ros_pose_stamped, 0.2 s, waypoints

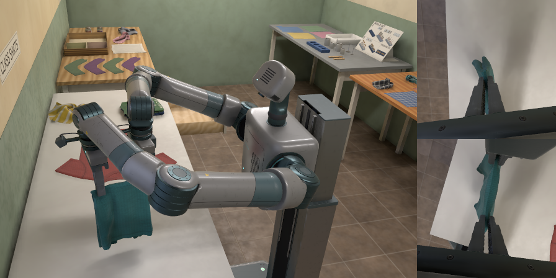R 526 42 1068, 4 -2 -100, 23 -97 3, 8. L 652 72 1067, -3 -4 -100, 23 -97 3, 7. Base. Camera 590 1092 1805, -23 -84 -49, -97 24 4
right_pose: {position: {x: 0.5258, y: 0.0423, z: 1.0680}, orientation: {x: 0.993, y: 0.118, z: 0.019, w: 0.013}}
right_gripper: {position: 0.0079}
left_pose: {position: {x: 0.6524, y: 0.0717, z: 1.0669}, orientation: {x: 0.993, y: 0.116, z: -0.017, w: 0.017}}
left_gripper: {position: 0.0069}
base: {forward: 0.0000, left: 0.0000, turn_left: 0.000}

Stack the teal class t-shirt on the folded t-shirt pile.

right_pose: {position: {x: 0.5282, y: 0.0391, z: 1.0761}, orientation: {x: 0.989, y: 0.146, z: 0.020, w: 0.022}}
right_gripper: {position: 0.0067}
left_pose: {position: {x: 0.6531, y: 0.0756, z: 1.0749}, orientation: {x: 0.989, y: 0.146, z: -0.016, w: 0.027}}
left_gripper: {position: 0.0043}
